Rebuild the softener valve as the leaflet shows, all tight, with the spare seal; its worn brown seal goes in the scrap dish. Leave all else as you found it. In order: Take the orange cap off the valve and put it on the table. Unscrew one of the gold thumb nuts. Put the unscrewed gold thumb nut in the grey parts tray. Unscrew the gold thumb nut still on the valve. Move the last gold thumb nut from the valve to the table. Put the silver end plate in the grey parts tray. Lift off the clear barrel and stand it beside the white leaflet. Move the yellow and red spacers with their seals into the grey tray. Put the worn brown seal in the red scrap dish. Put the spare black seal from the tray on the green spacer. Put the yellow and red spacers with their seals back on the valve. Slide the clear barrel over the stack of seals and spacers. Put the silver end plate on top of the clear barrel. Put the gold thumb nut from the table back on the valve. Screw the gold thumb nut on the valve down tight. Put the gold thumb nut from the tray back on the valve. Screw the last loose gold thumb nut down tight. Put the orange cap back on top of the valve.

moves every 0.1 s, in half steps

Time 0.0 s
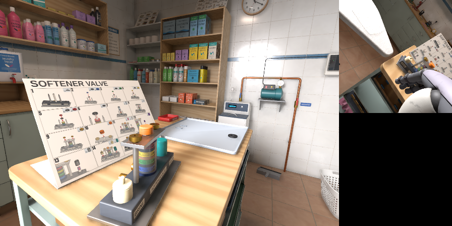C511 R570518269500600500407500537081t513490603i518589604m503590605r489590602e628440318

hold
B502502499
B509508497
B518516493
B527524489
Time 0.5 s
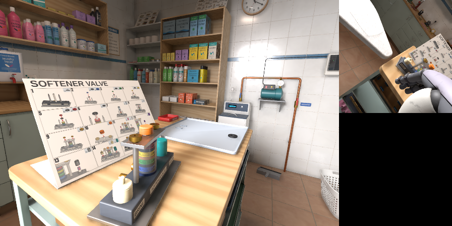C511 R565517268499600500408500538081t513490603i518589604m503590605r489590602e624440317

B534531486
B541537484
B547541482
B550543481
B552545480
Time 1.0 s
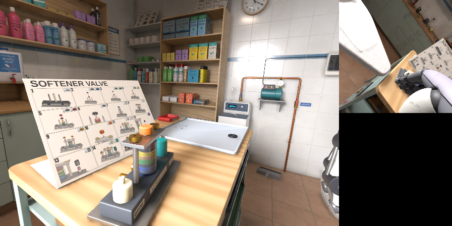C511 R535518263500600500410500544081t513490603i518589604m503590605r489590602e599440309

B552545480
B551544480
B547541481
B542537483
B535532486
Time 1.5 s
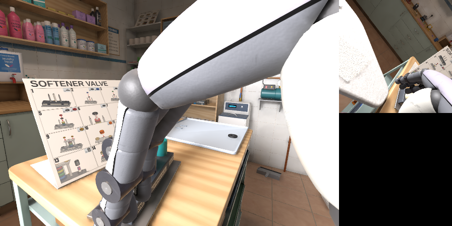C511 R502518260500600500413500550081t513490603i518589604m503590605r489590602e570440302

B527525489
B519517493
B510509496
hold
hold
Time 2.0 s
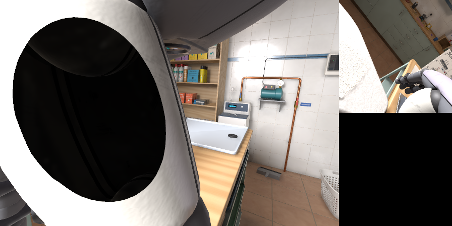C511 R494518260500600500414500551081t513490603i518589604m503590605r489590602e559440299

hold
hold
hold
R498498500t500505501i500495501m500495500r500495500
R500498502t500512501i500488501m500488500r500488500
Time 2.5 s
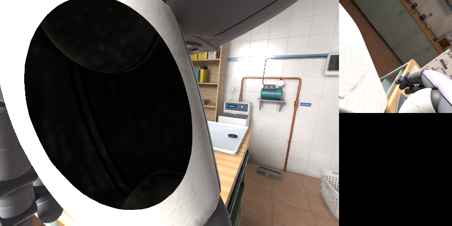C511 R494518260500600500414500551081t513492604i518586605m503587605r490587602e559440299

Ri500487501m500488500r500488500
Rt500512500i500489500m500488500r500489500
Rt500505500i500499500m500496500
Rt500514500i500493500m500496500r500494500
Rt500504500i500498500m500497500r500497500
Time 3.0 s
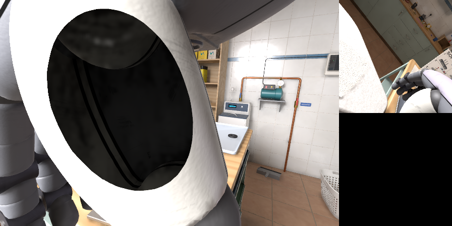C511 R494518260500600500414500551052t513509605i518572606m503574605r490573602e559440300

Rt500503500i500497500m500495500r500496500
Rt500506500i500497500m500498500
R492500505t502524496i500487499m500494499
R481500514500498500500t500505500i500498500m500498500e500500500
R463500531500496500500t500493500e498500502
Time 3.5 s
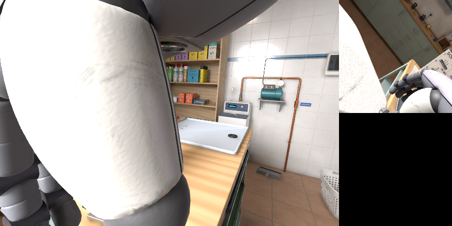C511 R493518262500600500414500551032t513522604i518565605m503568605r490570602e559440300

R444500549500494500500e493502509
R428502571500494500500e489502513
R420502591500492500500e475508540
R423504609500492500500e461518582
R430504621500490500500e459526610
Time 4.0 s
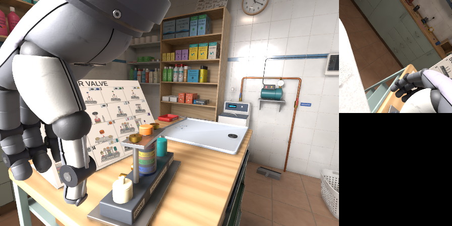C511 R478518278500600500411501546046t513510604i518569606m503569605r490570602e555441306

R445506629500490500500e476526613
R460508634500490502500e497524603
R480508636500492502500e516520595
R496508637500492502500e532522594
R510508638502492500500e544524592
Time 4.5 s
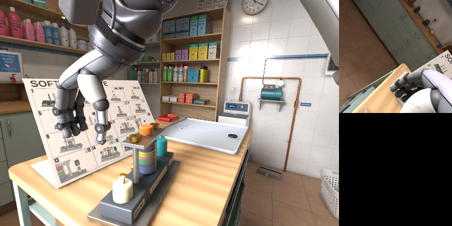C511 R472520306500600499408500540046t513510604i518569606m503569605r490570602e554446328

R522508637502490500500
R534508636502490500500
R544508633500490500500
R551508624500492500500e581540581
R554508612500492500500e581544573
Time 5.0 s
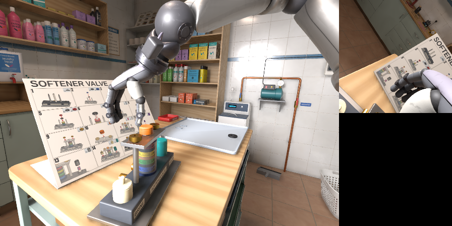C511 R480522334500600499406500534046t513510604i518569606m503569605r490570602e568452346

R548506592e572542560
R538504569502496500500
R526502542502496500500
R514500521
hold
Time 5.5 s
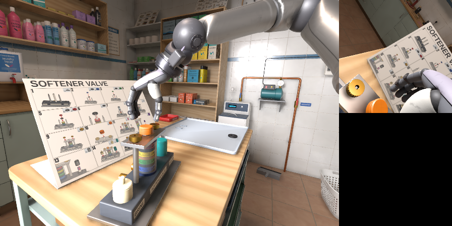C511 R486522346500600500405500531046t513510604i518569606m503569605r490570602e580459355

R500500500
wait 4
R500498496
hold
R500496496
hold
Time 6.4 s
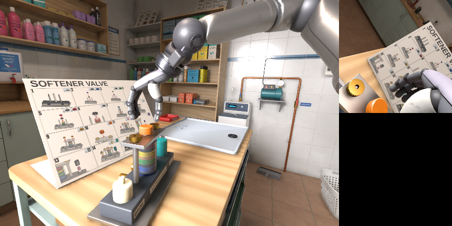C511 R486522346500600500405500531046t513510604i518569606m503569605r490570602e580459355

hold
hold
R500508498
R502518500
R502532500
R502540500
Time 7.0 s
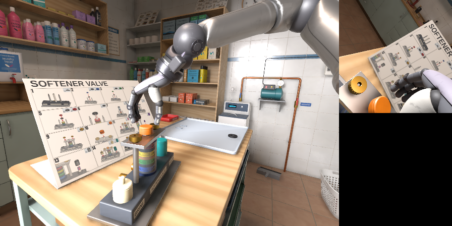C511 R487525346500600500405500531046t513510604i518569606m503569605r490570602e579459355

R502538498
R500530498
R500516498
R500508498
hold
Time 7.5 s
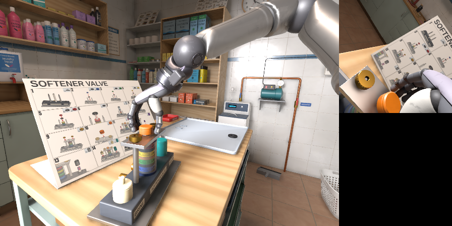C511 R487531346500600500405500531046t513510604i518569606m503569605r490570602e578459355

Rt500505500i500496500m500496500r500496500
Ri500495500m500495500r500495500
Rt500505500m500495500r500495500
Rt500504500i500494500m500495500r500495500
Rt500504500i500494500m500495500r500495500
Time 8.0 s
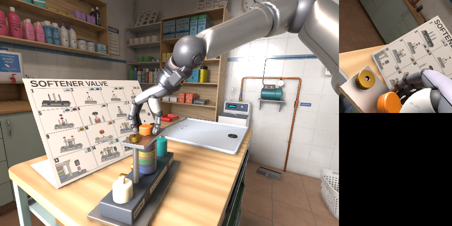C511 R487531346500600500405500531034t513516604i518562606m503562605r490563602e577459355

Rt500504500i500494500m500495500r500495500
Rt500499500i500493500m500495500r500495500
Ri500498500m500495500r500495500
Rt500502500i500497499m500499500r500493500
Rt501518496i500490497m500497498
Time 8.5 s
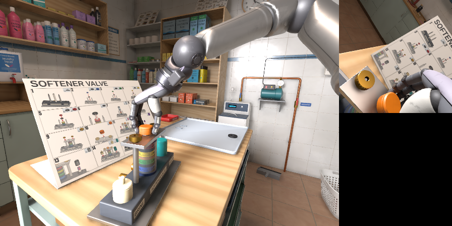C511 R486531346500600500405500531030t513516605i518558606m503558606r490555602e577459355

Rt503532490i499483494m500493497
Rt504539483i499477491m500489496
Rt503537484
Ri499475491m501488496r500498500
Rm501487495
Rt503536483
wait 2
R498492500
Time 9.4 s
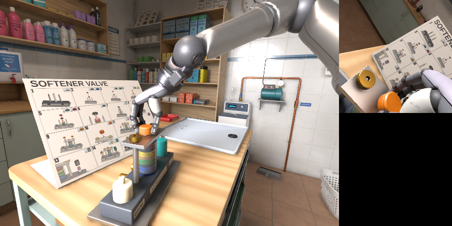C511 R487531346500600500405500531025t514520604i518558606m503558605r490551602e578459355

R498484500
R498476500
R500468498500500500500
R500472498
R500476498
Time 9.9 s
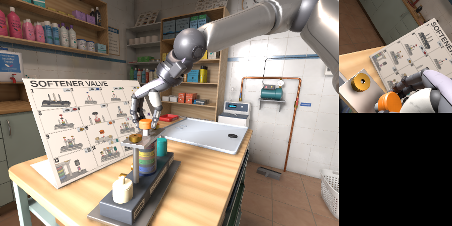C511 R487527346500600500405500531025t513520604i518558606m503558605r490551602e579459355

R498482498
hold
R500496498
hold
hold
R502488496t502531488i499479492m501489496e504506504
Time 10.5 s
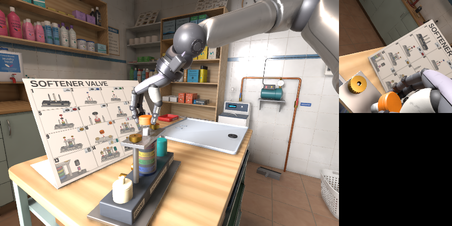C511 R487525346500600500405500531025t513520604i518558606m503558605r490551602e580459355

R503480494500496500500t501527491i499481494m501490497
R513474491500486500500t501524492i499483494m501491497
R527480484500472500500t501522493i499484495m500492497
R544504474500452500500t501521494i500485495e552564546
R561534466500436500500t501520495i500486496e561592557
